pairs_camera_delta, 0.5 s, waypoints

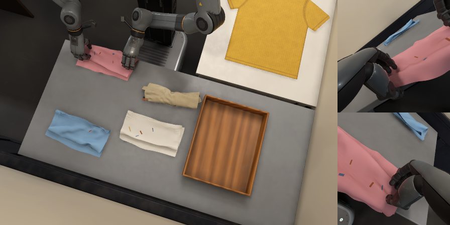R -393 -300 1225, 13 -1 99, -30 95 5, 24, tips 17 27 123, 25 67 125, 6 68 125, -14 68 121. L -197 -254 1234, -16 48 86, 28 -82 50, 50, tips 16 -13 124, 27 -80 125, 6 -80 125, -16 -80 121. Base. Camera 1165, 0 -20 -98

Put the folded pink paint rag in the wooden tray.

R: position x=+1 y=-3 z=+7 rotation rx=-13.3 ry=-4.0 rz=+0.6 grip=+2 thumb thumb_x=+0 thumb_y=-2 thumb_z=+1 index index_x=+0 index_y=+1 index_z=+0 middle middle_x=+0 middle_y=+1 middle_z=+0 ring ring_x=+0 ring_y=+1 ring_z=+0 | L: position x=+0 y=+1 z=+1 rotation rx=+0.0 ry=-0.1 rz=+0.1 grip=-1 thumb thumb_x=+0 thumb_y=-2 thumb_z=+0 index index_x=+0 index_y=+0 index_z=+0 middle middle_x=+0 middle_y=+0 middle_z=-1 ring ring_x=+0 ring_y=+0 ring_z=+0 | base forward=+0 left=+0 turn_left=+0.0
